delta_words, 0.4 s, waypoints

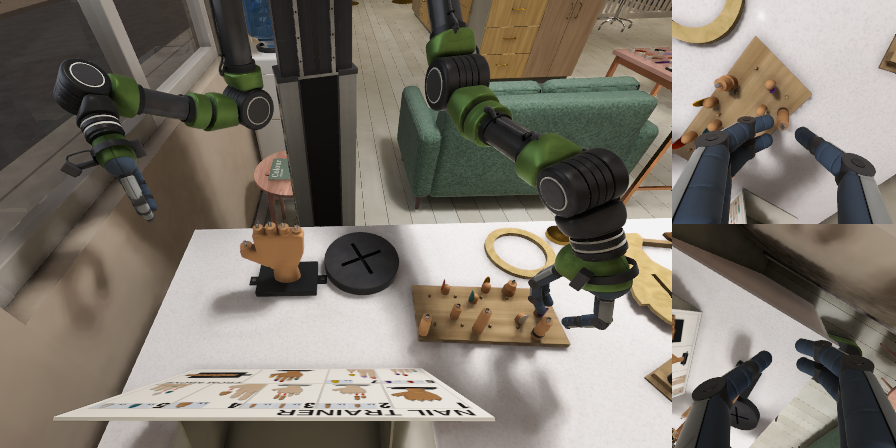R -392 410 483, 12 98 -17, -55 21 81, 25, tips 0 -22 146, 12 21 147, -12 21 147. L 354 488 287, 0 100 0, 57 0 -82, 23, tips 0 21 145, 12 -19 146, -12 -19 146. Camera 584, -2 69 72, 100 3 0

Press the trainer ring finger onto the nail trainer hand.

R right 0 open 1t500500500i500500500m500500500 L left 1 down 35 near 1 tipaway 0 open 1t500500500i500500500m500500500
